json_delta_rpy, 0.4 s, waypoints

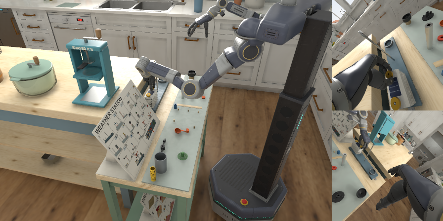R 584 -115 1118, 10 14 -99, 57 80 17, 96, tips 15 -12 123, 21 106 124, 4 106 125, -13 107 122, -28 104 102. L 590 318 918, 0 0 -100, -61 79 0, 17, tips 15 -31 124, 24 -63 126, 6 -62 124, -10 -43 56, -22 -42 51. Base. Camera -356 1167 1705, 56 -57 -61, -73 -69 -2

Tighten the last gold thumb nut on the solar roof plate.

{"right": {"position": {"x": -0.5, "y": -0.9, "z": 0.1}, "rotation": {"roll": 0.1, "pitch": 0.0, "yaw": 0.0}}, "left": {"position": {"x": -0.2, "y": -0.8, "z": 1.0}, "rotation": {"roll": 0.0, "pitch": 0.1, "yaw": 15.6}, "grip": 0.25, "thumb": {"thumb_x": 0.7, "thumb_y": 3.6, "thumb_z": 0.3}, "index": {"index_x": -0.2, "index_y": -4.7, "index_z": 0.5}, "middle": {"middle_x": 0.0, "middle_y": -3.8, "middle_z": 0.6}, "ring": {"ring_x": -0.1, "ring_y": -0.3, "ring_z": -0.2}, "little": {"little_x": 0.8, "little_y": 1.1, "little_z": 1.4}}, "base": {"forward": -0.1, "left": 0.0, "turn_left": 0.0}}
